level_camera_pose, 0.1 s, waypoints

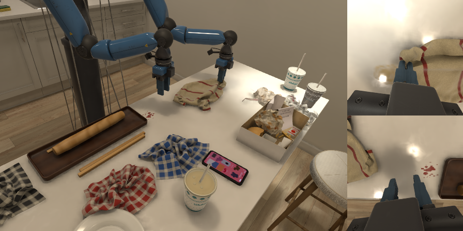R 4 533 836, 6 100 -3, -52 0 -85, 34. L 313 592 1084, 3 100 -3, -68 0 -73, 3. Base. Camera 1560, 6 63 78, 100 -9 0
R501633459506600497448500415034 L578648521503600497432500427003 B500500500

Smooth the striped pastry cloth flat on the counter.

R501633459506600496448500414034 L576648518503600497432500427000 B500514500
